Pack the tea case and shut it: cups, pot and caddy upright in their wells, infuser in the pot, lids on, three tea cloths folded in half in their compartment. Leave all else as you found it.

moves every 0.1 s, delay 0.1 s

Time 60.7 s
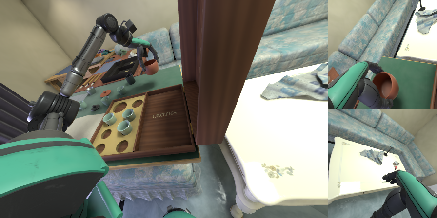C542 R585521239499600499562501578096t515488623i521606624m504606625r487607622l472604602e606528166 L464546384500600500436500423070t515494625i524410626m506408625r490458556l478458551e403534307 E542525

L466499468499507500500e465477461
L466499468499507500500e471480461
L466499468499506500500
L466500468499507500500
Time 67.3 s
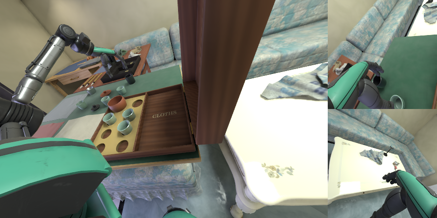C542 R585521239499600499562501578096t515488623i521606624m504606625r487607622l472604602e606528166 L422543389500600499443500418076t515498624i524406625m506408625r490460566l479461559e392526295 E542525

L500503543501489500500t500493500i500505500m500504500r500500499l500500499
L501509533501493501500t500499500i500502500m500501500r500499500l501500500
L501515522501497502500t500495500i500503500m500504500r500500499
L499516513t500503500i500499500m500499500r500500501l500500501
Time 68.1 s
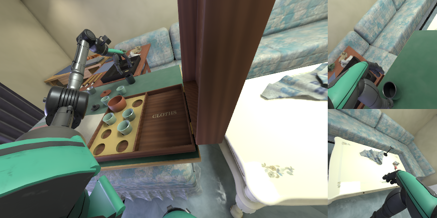C542 R585521239499600499562501578096t515488623i521606624m504606625r487607622l472604602e606528166 L422551410500600499456500410070t515495625i524411625m506411625r490460566l478461560e412534313 E542525

hold
hold
L499505500i500499500
L497510500t500501500m500499500
L496514500
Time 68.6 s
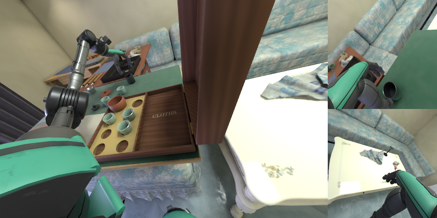C542 R585521239499600499562501578096t515488623i521606624m504606625r487607622l472604602e606528166 L422552411500600500456500410070t515496625i524411625m506410625r490460566l478461560e411534313 E542525

L497516500
L499516500
L499515499
L500513499
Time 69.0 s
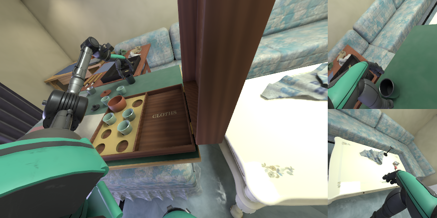C542 R585521239499600499562501578096t515488623i521606624m504606625r487607622l472604602e606528166 L421558411500600500456500410072t515496625i524410625m506410625r490460566l478461560e409536311 E542525

L500511500
L500506500
hold
hold
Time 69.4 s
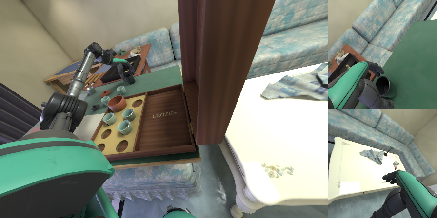C542 R585521239499600499562501578096t515488623i521606624m504606625r487607622l472604602e606528166 L421564411500600500456500410072t515497625i524410625m506410625r490460566l478461560e407537310 E542525

Lt500498500i500503500m500503500
Lt500493500i500509500m500508500
Lt500489500i500512500m500512500
Lt500489500i500512500m500512500
Lt500490500i500512500m500512500
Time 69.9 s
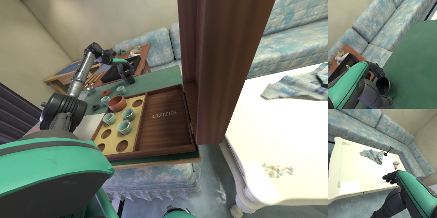C542 R585521239499600499562501578096t515488623i521606624m504606625r487607622l472604602e606528166 L421563411500600500456500410054t515489625i524420625m506419625r490460566l478461560e407537310 E542525

Lt500491500i500505500m500505500
Lt500501500i499500500m500501500
Lt501494499i500501500m500502499r500500499l501500499
Lt501488498i499506499m500506498r500500497l501500497
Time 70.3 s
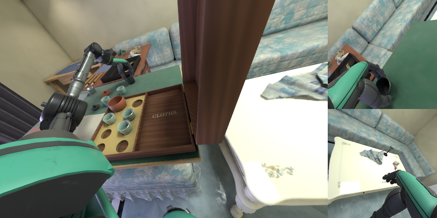C542 R585521239499600499562501578096t515488623i521606624m504606625r487607622l472604602e606528166 L421563411500600500456500410047t515486625i523425626m506423626r490460566l478461560e407537310 E542525

Lt501483497i500508498m500508497
Lr500500497l501500497
Lt501482497i499510499m500510498r500500497l501500497
Lr500500497
Lr500500497l500500498
